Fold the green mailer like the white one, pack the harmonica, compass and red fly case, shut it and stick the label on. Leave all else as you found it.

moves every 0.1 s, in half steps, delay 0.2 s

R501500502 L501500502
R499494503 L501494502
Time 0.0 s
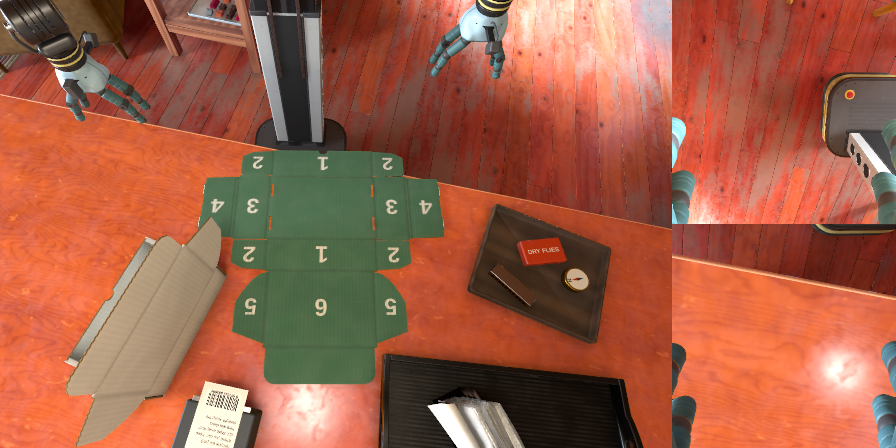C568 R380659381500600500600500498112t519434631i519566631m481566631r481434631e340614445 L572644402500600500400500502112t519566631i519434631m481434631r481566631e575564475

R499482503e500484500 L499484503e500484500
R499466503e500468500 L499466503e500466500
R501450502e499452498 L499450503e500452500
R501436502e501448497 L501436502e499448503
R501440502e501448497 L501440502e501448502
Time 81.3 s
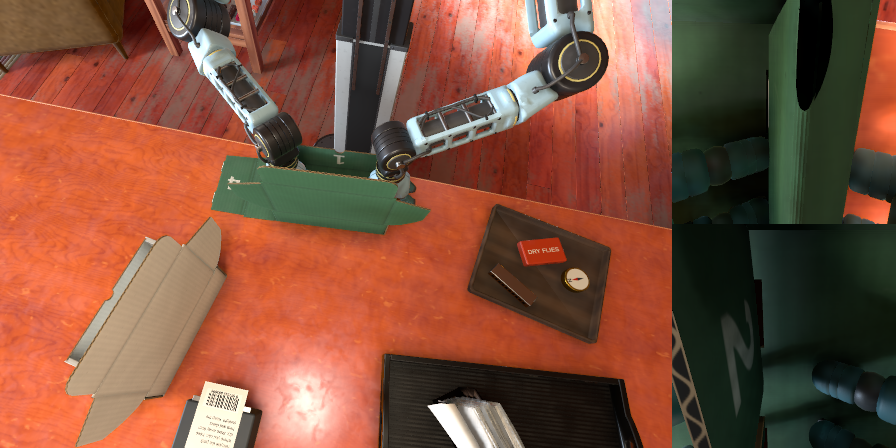C568 R476689347500600500599500489029t518477608i519523608m481522608r481477608e434626411 L533688341510599499599490489003t519507607i519488607m481487607r481507607e597611367

R488458508t500497501r500498501 L501514504
R477410513m500501501r500499501 L502526506
R460382514499498498500t500499500i500500501m500499500 L502528508
R441386514501498496500t500501500i500499500m500499500
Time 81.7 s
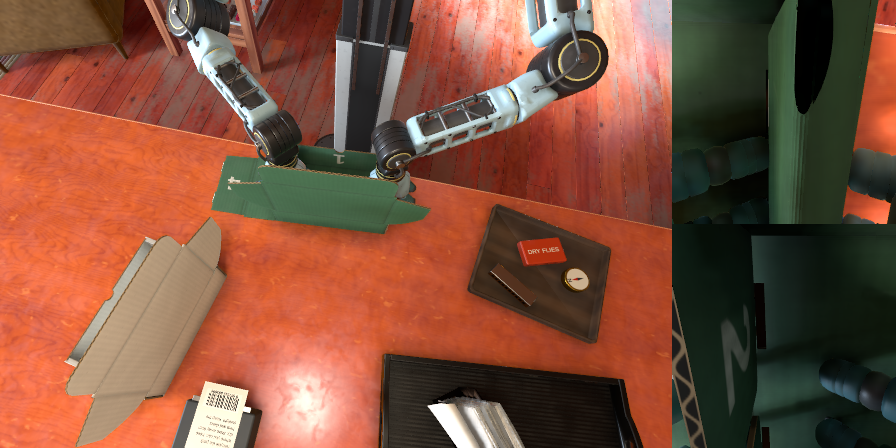C568 R475685348500600500599500489034t518475609i519525609m481525609r481475609e431625411 L533688342510599499599490489003t519507607i519488607m481487606r481507607e596611367

R418418511500500492500r500501500
R395452512501500489500
R381494514501500489500
R378530513501500489500
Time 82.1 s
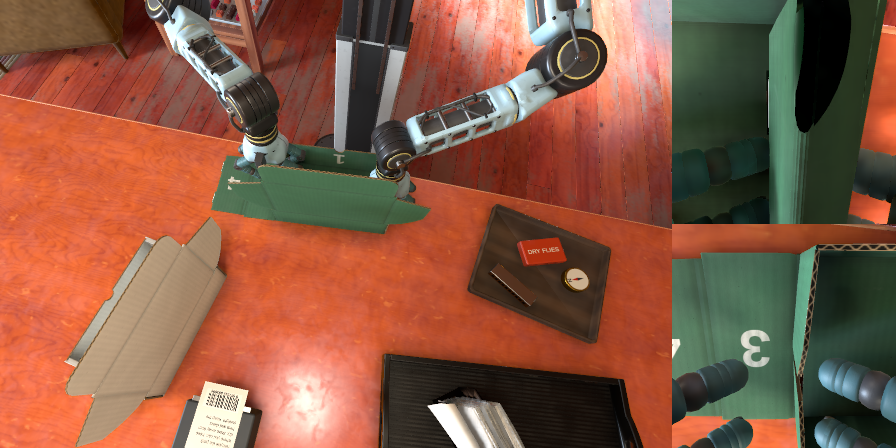C568 R467669350502600499599497489033t518475609i519525610m481524609r481475610e424620414 L533688342510599499599490490003t519507607i519488607m481487606r481507606e596611367

R380556512500500492500
R386566510
R417550509499500498500
R454526506
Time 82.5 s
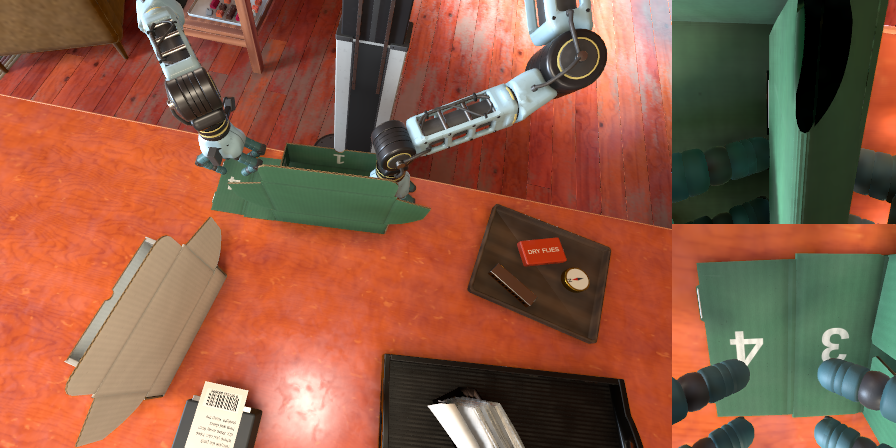C568 R447671352509600499599491489033t518476609i519524609m481524609r481476610e414617423 L533688342510599499599490490003t519507607i519488607m481487606r481507606e596611367

R484510503
hold
hold
hold
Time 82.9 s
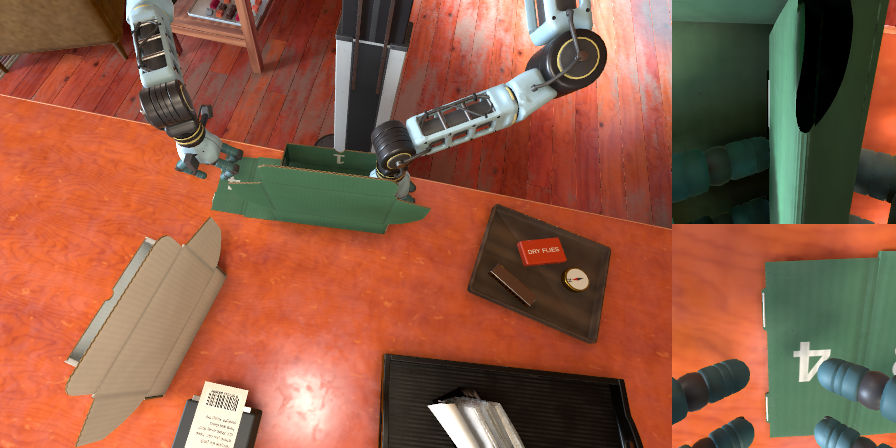C568 R436677354511599499599489489033t518476609i519524609m481524609r481476610e412616428 L533688342510599499599490490003t519507607i519488607m481487606r481507606e596611367

hold
hold
R503500497
hold
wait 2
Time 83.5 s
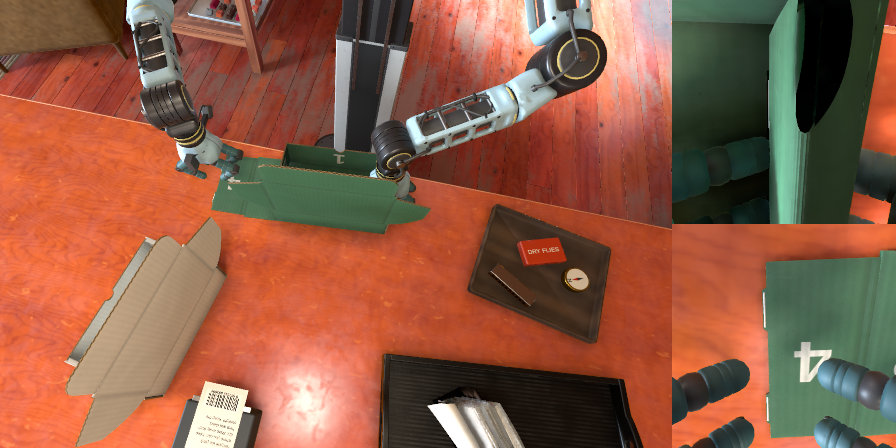C568 R437678353510599499599490489033t518476609i519524609m481524609r481476610e412617427 L533688342510599499599490490003t519507607i519488607m481487606r481507606e596611367

R498538501
R496572501500502500500
R498574501
R502548499
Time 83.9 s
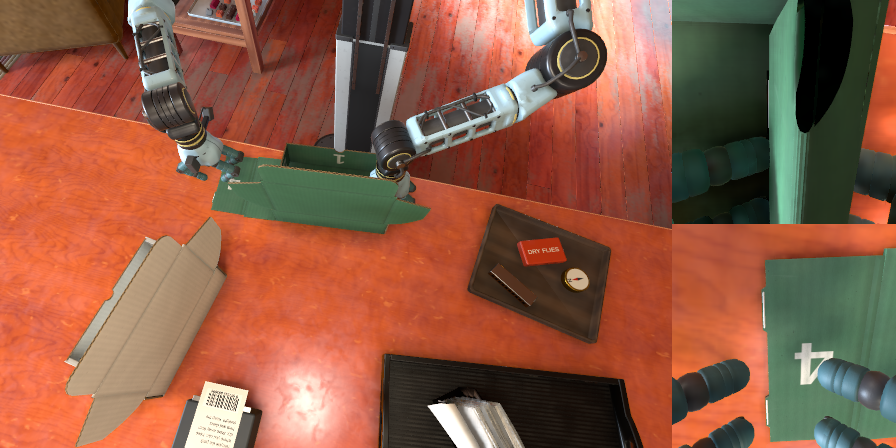C568 R436683353510599499599490489033t518476609i519524609m481524609r481476610e413618427 L533688342510599499599490490003t519507607i519488607m481487606r481507606e596611367

R508520500
R512508498
R516504499
R520504498
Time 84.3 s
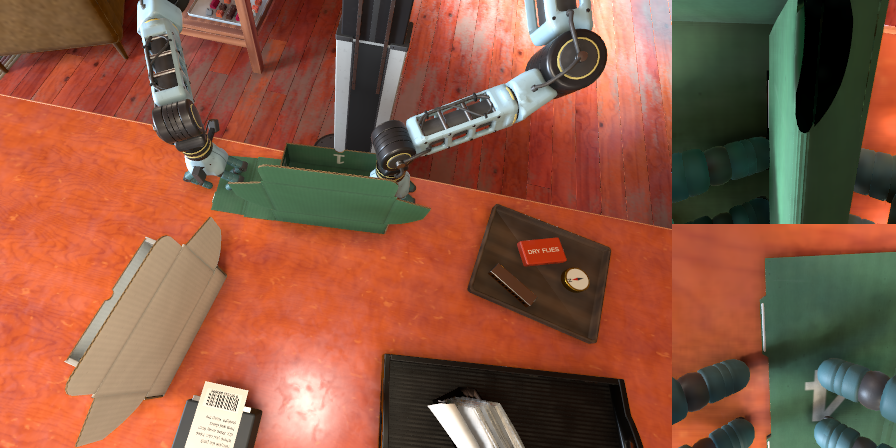C568 R437688353510599499599490488032t518476609i519524609m481524609r481476609e414620427 L533688342510599499599490490003t519507607i519488607m481487606r481507606e596611367

R524504497
R524502497r500499500
R520498498
R514494498
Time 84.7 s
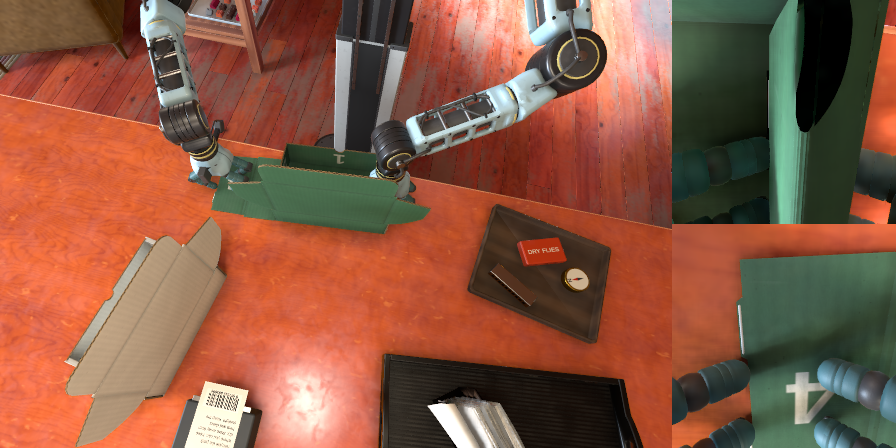C568 R440689353510600499599490488033t518476609i519524609m481524609r481475609e416621426 L533688342510599499599490490003t519507607i519488607m481487606r481507606e596611367

R512486498499500496500
R512476498498500494500
R514462498500500494500t500502499i500497499m500497499r500503499
R522454497500500494500t500506497i500493497m500493497r500508496
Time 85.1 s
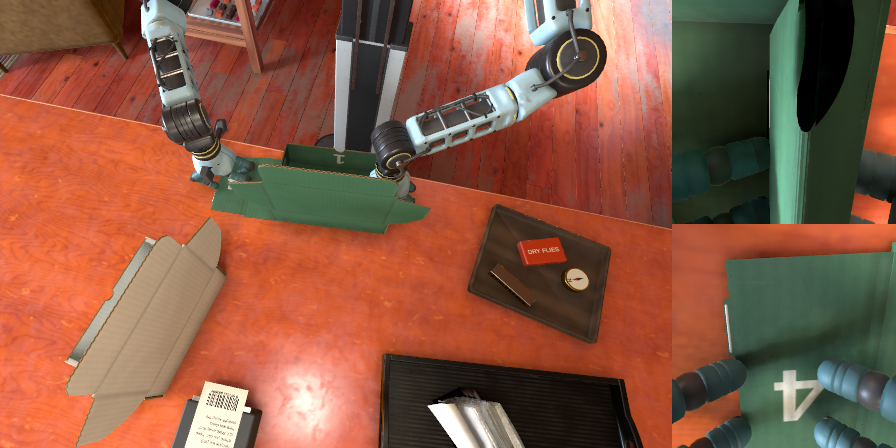C568 R441687353511599498599489488034t519474610i519524609m481524609r481474610e415620426 L533688342510599499599490490003t519508607i519488606m481488606r481507606e596611367

R532448496500500492500t500509495i500489494m500489494r500513493
R542446495499500490500t500510494i500489494m500489494r500515492
R556450493498498488500t500506497i500497498m500497498r500510495
R565460493498498488500t500501500i500504502m500504502r500503499
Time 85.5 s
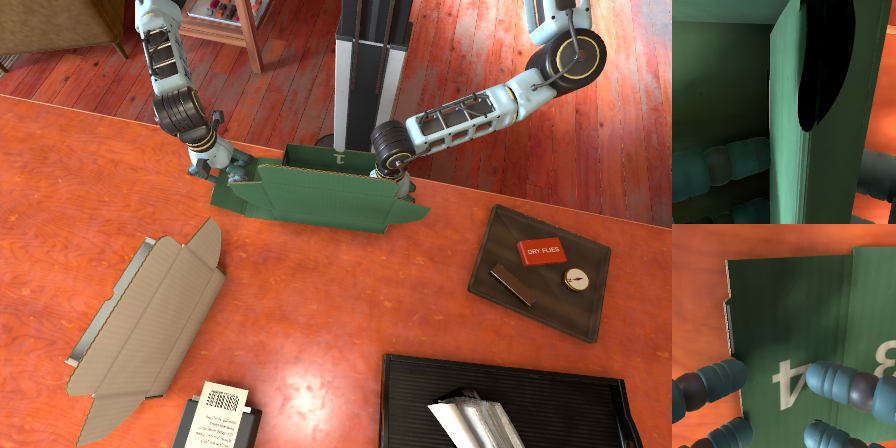C568 R443678353515599498598485488022t519477608i519515605m481515605r481477608e414619426 L533688342510599499599490490003t519508607i519488606m481488606r481507606e597611367

R553478494499498490500t500499501i500507504m500507504r500500501
Rt500499502i500510505m500510505r500494504
Rt500499502i500507503m500507503r500495503
hold
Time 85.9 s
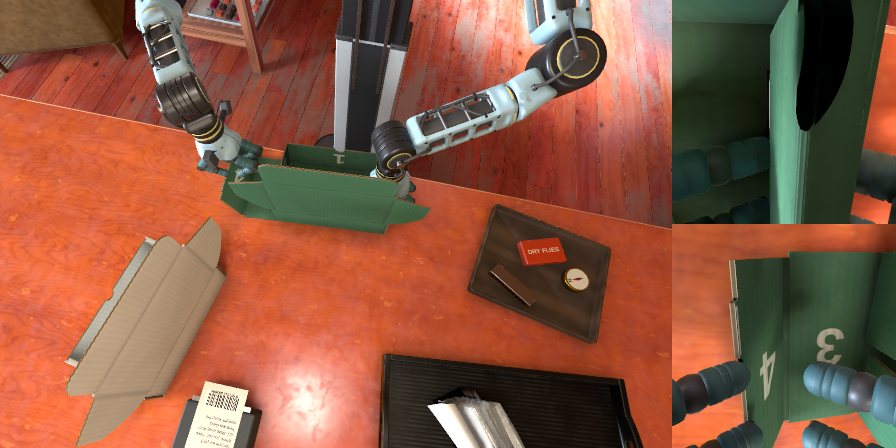C568 R451672352519598498597481489027t519476608i519520607m481520608r481479608e415618425 L533688342510599499599490490003t519508607i519488606m481488606r481507606e596611367

Rt500499503r500496502
hold
R492504500500500492500r500496501
R459500504499500484500r500496501
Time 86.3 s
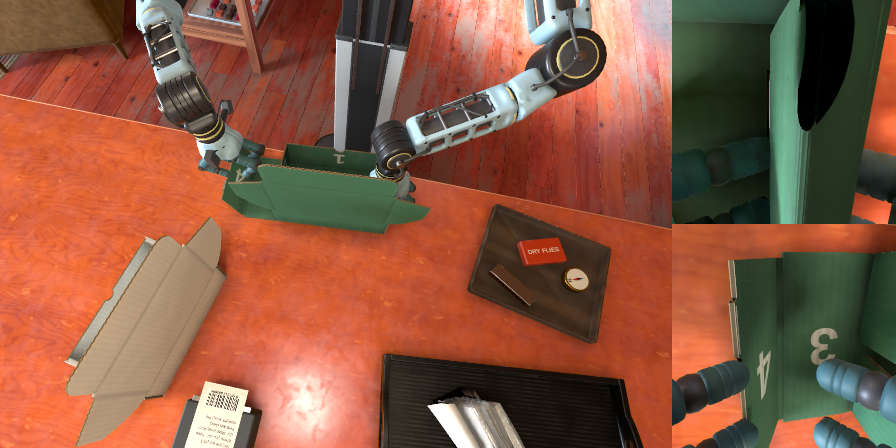C568 R451671352520598498597480489032t518476609i519524609m481524609r481478609e415618424 L533688342510599499599490490003t519508607i519488606m481488606r481507606e596611367

R437508507497502478500t500500502r500496501
R429522507495502478500t500501500r500499500
R442546508497500482500t500500499r500501500
R456570505498500488500
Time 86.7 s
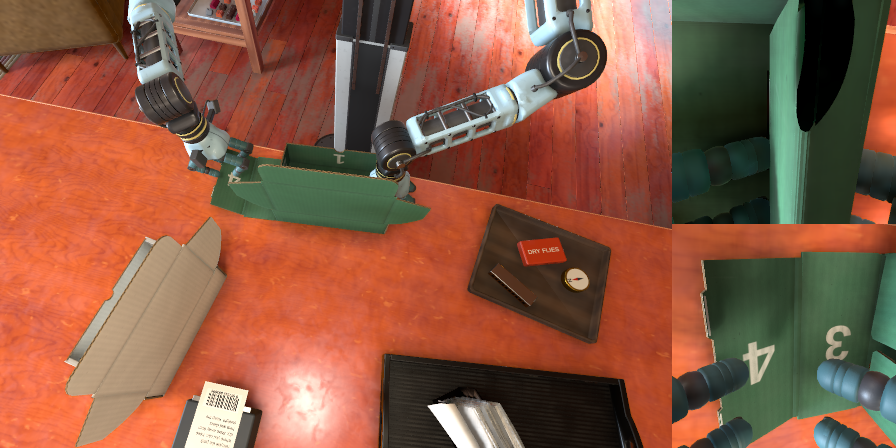C568 R443673353530595497595470489033t518475611i519524609m481524609r481475610e412617429 L533688342510599499599490490003t519508607i519488606m481488606r481507606e596611367

R484574501500500492500t500500499
R522562497498500494500
R558540492498500494500
R585518490498502492500
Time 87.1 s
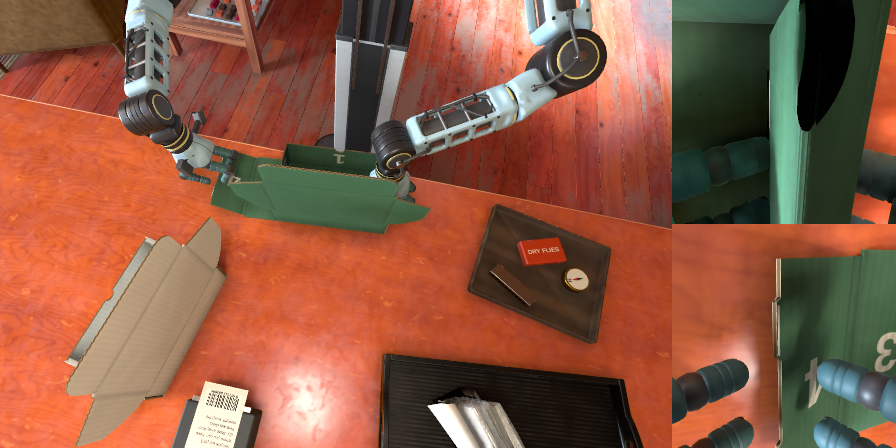C568 R439684353536593496592463489033t518475610i519524609m481524609r481475610e413620430 L533688342510599499599490490003t519508607i519488606m481488606r481507606e596611367

R587496490499502490500
R571474493498500488500
R551452495499500490500
R539436496499500490500
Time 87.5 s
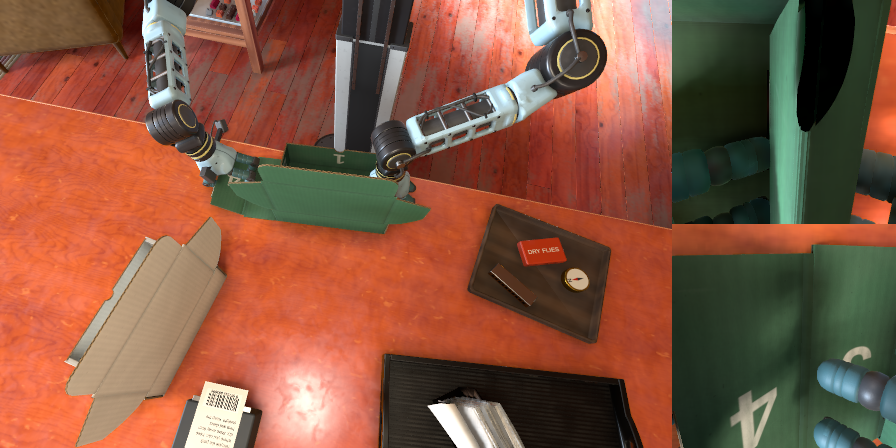C568 R452685352541591495590459489033t518475609i519524609m481524609r481475610e417623429 L533688342510599499599490489003t519508607i519488606m481488606r481507606e596611367

R541430496
R548430493t500501499r500502499
R556434493500500500500t500502499
R567440492501500504500
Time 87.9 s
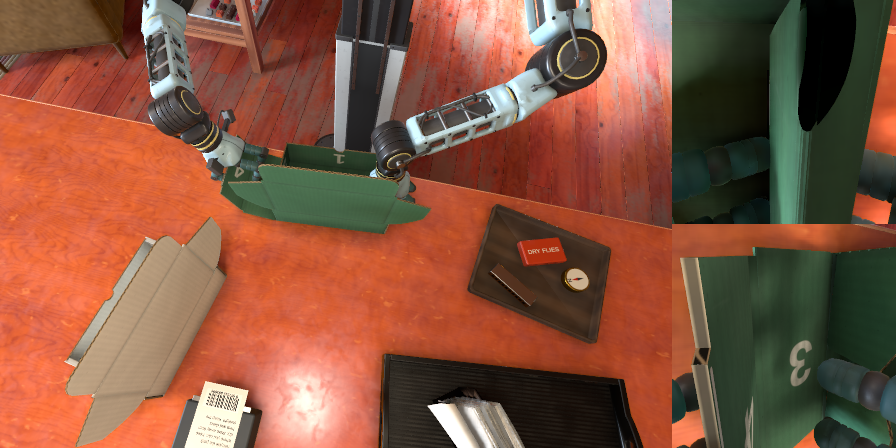C568 R459674351545589494589455489033t518475609i519524609m481524609r481475610e416622428 L533688342510599499599490490003t519508607i519488606m481488606r481507606e596611367

R574448490500498508500
R579452490501498510500
R582460489501500510500
R587466490502500508500
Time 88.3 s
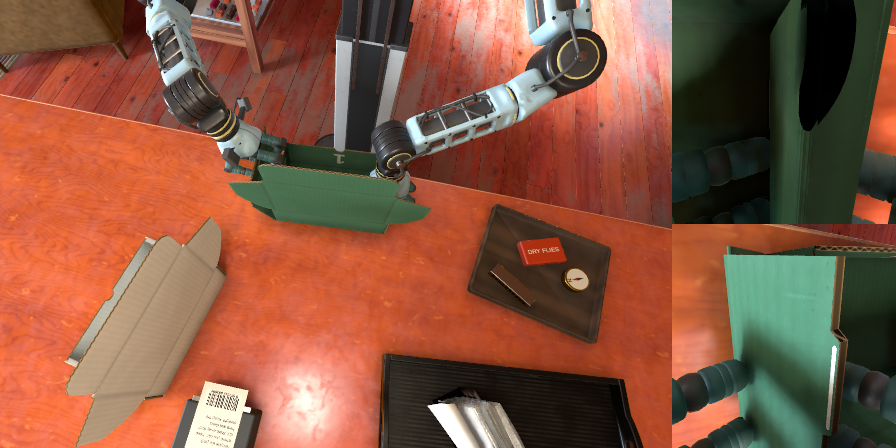C568 R470664350541591495590459490032t518476609i519524609m481524609r481475609e419622422 L533688342510599499599490490003t519508607i519488606m481488606r481507606e596611367

R584478489502500506500
R581494490
R570518491500500506500
R555548494502500512500t500499500
